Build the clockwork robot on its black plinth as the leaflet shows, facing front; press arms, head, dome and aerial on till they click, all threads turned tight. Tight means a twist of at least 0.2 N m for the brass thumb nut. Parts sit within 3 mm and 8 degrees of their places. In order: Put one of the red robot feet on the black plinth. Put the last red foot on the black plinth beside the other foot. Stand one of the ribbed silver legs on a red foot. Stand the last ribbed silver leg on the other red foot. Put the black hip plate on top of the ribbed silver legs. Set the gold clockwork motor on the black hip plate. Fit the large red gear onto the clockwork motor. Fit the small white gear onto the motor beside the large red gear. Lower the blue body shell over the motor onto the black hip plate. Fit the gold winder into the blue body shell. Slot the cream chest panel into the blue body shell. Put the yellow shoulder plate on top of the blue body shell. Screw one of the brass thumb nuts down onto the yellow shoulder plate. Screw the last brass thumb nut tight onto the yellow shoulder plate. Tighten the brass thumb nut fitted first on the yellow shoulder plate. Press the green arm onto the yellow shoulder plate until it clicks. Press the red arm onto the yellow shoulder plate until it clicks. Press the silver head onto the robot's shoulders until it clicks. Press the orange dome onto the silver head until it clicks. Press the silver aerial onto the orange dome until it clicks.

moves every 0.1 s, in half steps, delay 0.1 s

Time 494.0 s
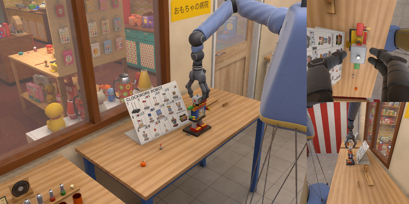C525 R559684674501600500571500429055t500460676i515539678m485538678e626558746

R496442489t500501500i500499500m500499500
R484442480t500508498i500494499m500493498e486460487
R462468457t500503500i500497500m500496500e448470474
R441496434t500504500i500496500e410490460
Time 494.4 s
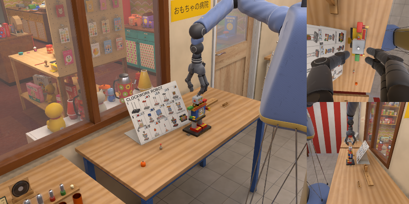C525 R557673671500600500571500429041t500468676i515532678m485531678e625552745

R428522419t500504499i500496499m500496499e392510452
R422538416t500516496i500488497m500488497e386524442
R423548414t500502500i500498500m500497500e388532439
R425552414t500495502i500503501m500504501e395536436
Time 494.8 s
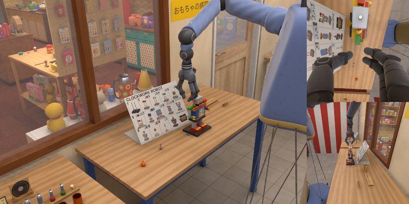C525 R538680652502600501571499429021t500479674i515523676m485522676e595555730

R426556416500502502500i500505502e405540436
R426556416e412540434
R426556416e417544431
R424556416499500504500e422546428
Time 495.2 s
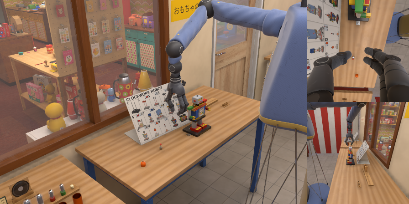C525 R521693634502600501570499429035t500470676i515528678m485528678e574564714

R424556416e428546427
R424554416e431548422
R424556416e433548414
R424556418e438544411
